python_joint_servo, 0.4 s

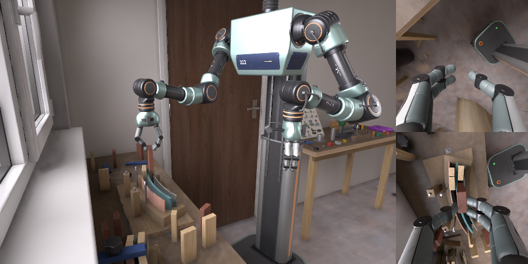R joints 33 -11 70 -9 -104 -155, 575 -149 1020, -2 1 -100, -93 37 2, 12, tips 0 -14 144, 12 15 145, -12 15 145. L joints -19 27 131 27 -108 60, 305 299 1017, 0 -1 -100, -75 -66 1, 23, tips 0 21 145, 12 -19 146, -12 -19 146. Torso joints 911. Base. Camera 1003 713 1320, -60 -76 -25, -79 62 -1
right.servo_j([0.570, -0.190, 1.226, -0.153, -1.822, -2.698])
right.gripper.move(0.012)
right.move_thumb(0.000, -0.014, 0.144)
right.move_index(0.012, 0.015, 0.145)
right.move_middle(-0.012, 0.015, 0.145)
left.servo_j([-0.327, 0.468, 2.284, 0.471, -1.886, 1.041])
left.gripper.move(0.023)
left.move_thumb(0.000, 0.021, 0.145)
left.move_index(0.012, -0.019, 0.146)
left.move_middle(-0.012, -0.019, 0.146)
torso.move(0.911)
base.move(0.000, 0.000, 0.000)

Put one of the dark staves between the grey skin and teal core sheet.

right.servo_j([0.573, -0.189, 1.201, -0.152, -1.801, -2.677])
right.gripper.move(0.000)
right.move_thumb(0.000, -0.002, 0.138)
right.move_index(0.012, 0.004, 0.141)
right.move_middle(-0.012, 0.005, 0.142)
left.gripper.move(0.024)
left.move_thumb(0.000, 0.022, 0.145)
